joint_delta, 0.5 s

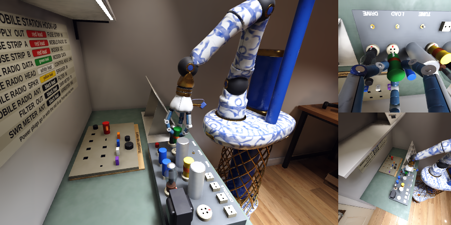R joints -65 20 -63 128 34 38 -67, 436 67 157, 16 5 -99, 70 70 15, 28, tips 0 -21 146, 20 12 146, -18 11 146. Torso joints 577. Base. Camera 756 566 497, -45 -80 -40, -88 48 3

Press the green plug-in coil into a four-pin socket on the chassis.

R542513538506538488468485t500520490i474485485m524486485 B500500500
